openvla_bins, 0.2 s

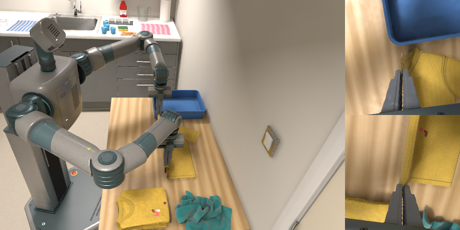R -27 224 1194, -8 79 61, 99 -1 15, 4. L -81 -18 1505, -8 79 61, 99 -2 15, 3. Base. Camera 1798, 8 -79 -61

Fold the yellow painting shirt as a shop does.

117 136 132 128 128 128 0 117 137 133 128 128 128 0 128 128 128
